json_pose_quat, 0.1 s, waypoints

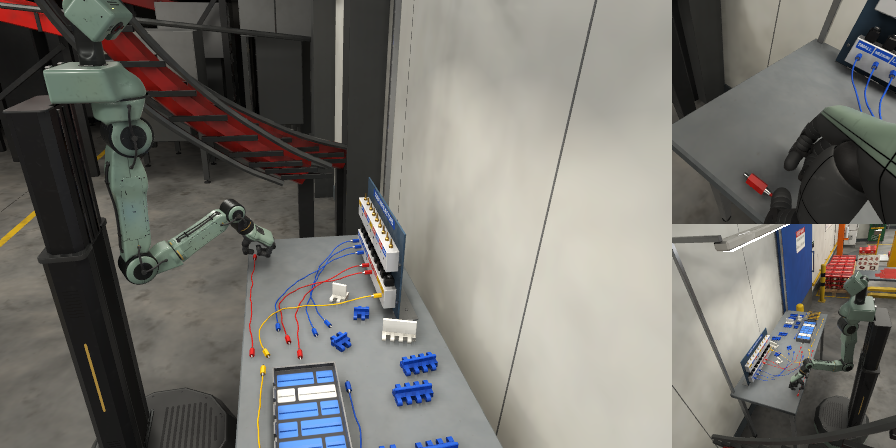R 412 224 34, -20 27 -94, 98 15 -16, 13, tips 22 34 129, 23 79 131, 8 53 90, -13 48 80. Base. Camera 387 -1327 885, 19 88 -43, 98 -21 1
{"arm": {"position": [0.412, 0.224, 0.034], "rotation": [0.164, -0.652, -0.740, -0.036], "gripper": 0.013, "thumb": [0.022, 0.034, 0.129], "index": [0.023, 0.079, 0.131], "middle": [0.008, 0.053, 0.090], "ring": [-0.013, 0.048, 0.080]}, "base": [0.000, 0.000, 0.000]}

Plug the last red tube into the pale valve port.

{"arm": {"position": [0.405, 0.241, 0.015], "rotation": [0.163, -0.652, -0.739, -0.037], "thumb": [0.022, 0.033, 0.129], "index": [0.023, 0.080, 0.131], "ring": [-0.013, 0.049, 0.079]}}
